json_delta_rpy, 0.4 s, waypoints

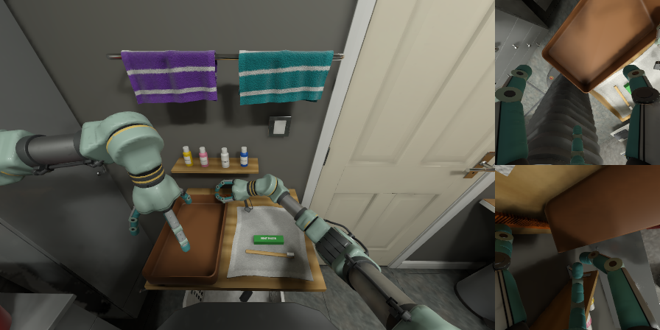R 632 125 85, 24 89 -38, -57 44 69, 68, tips 0 -102 135, 10 6 146, -10 6 147. L 373 199 230, 0 -1 -100, 96 -28 0, 142, tips 0 82 147, 71 -41 147, -71 -41 147. Base. Head 0 35. Camera 114 2 597, 82 0 -58, 0 -100 0

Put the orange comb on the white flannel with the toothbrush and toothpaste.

{"right": {"position": {"x": 0.0, "y": -10.0, "z": -4.0}, "rotation": {"roll": -0.1, "pitch": 1.1, "yaw": -0.4}, "grip": 0.42, "thumb": {"thumb_x": 0.0, "thumb_y": 12.9, "thumb_z": 8.6}, "index": {"index_x": -0.3, "index_y": -0.1, "index_z": -0.2}, "middle": {"middle_x": -0.4, "middle_y": -0.4, "middle_z": -0.2}}, "left": {"position": {"x": 0.3, "y": -0.4, "z": 0.0}}, "base": {"forward": 0.3, "left": -0.3, "turn_left": 0.0}, "head": {"pan": -0.1, "tilt": 0.0}}
